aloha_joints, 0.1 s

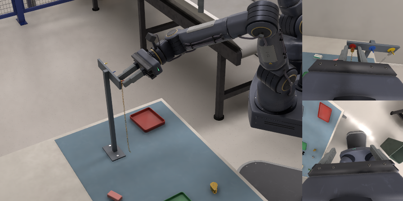R joints -51 32 -1 60 -13 104 49, 372 61 439, 0 0 -100, 0 -100 0, 110. L joints 57 13 48 107 63 -53 -72, 508 521 348, 56 75 -34, 80 -60 0, 29. Torso joints 524. Camera -122 1706 1228, 33 -74 -59, -92 -38 -4
[1.001, 0.224, 0.841, 1.876, 1.104, -0.927, -1.254, 0.26, -0.890, 0.555, -0.012, 1.048, -0.220, 1.807, 0.858, 1.00, 0.524]

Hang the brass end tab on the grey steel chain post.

[1.000, 0.190, 0.846, 1.910, 1.120, -0.930, -1.240, 0.26, -0.890, 0.555, -0.012, 1.049, -0.220, 1.807, 0.858, 1.00, 0.524]
